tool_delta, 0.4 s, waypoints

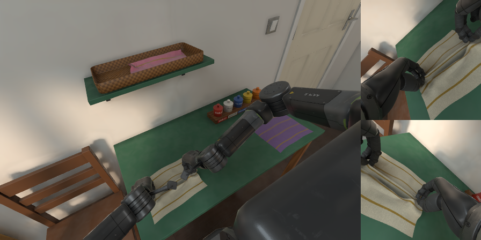R -19 640 382, -5 100 -3, -57 -1 82, 0, tips 16 46 122, 24 55 125, 6 53 124, -10 43 56, -22 42 51. L -175 640 285, 5 100 1, 38 -1 -92, 0, tips 19 -51 120, 24 -61 126, 5 -52 122, -10 -43 56, -22 -41 51. Base. Camera 1416, -7 66 75, 100 10 0

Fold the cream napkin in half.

R500499481500502500500t503521490i497486494m499489494r500500500l500500500 L500500481500502499500t500484491i497515494m500508495r500500500l500500500 B500500500
